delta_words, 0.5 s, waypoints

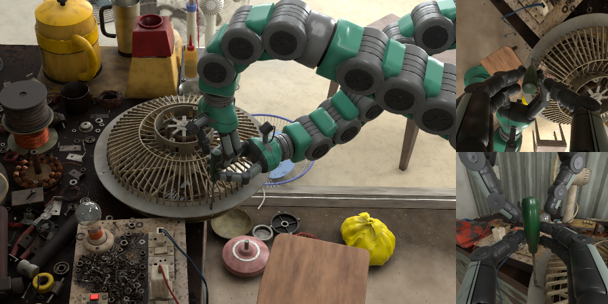R 4 980 1016, -87 -3 -49, -49 -3 87, 18, tips 0 -18 145, 12 17 146, -12 18 146. L -2 936 1014, -3 100 0, -71 -3 71, 33, tips 0 26 145, 12 -25 147, -12 -24 146. Camera 1163, 2 67 74, 100 -3 0

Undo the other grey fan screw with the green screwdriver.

R right 0 tipaway 0 close 15t500515494i500488496m500488496 L right 2 away 1 tipnear 2 cw 64 tipleft 1 open 1t500500500i500500500m500500500
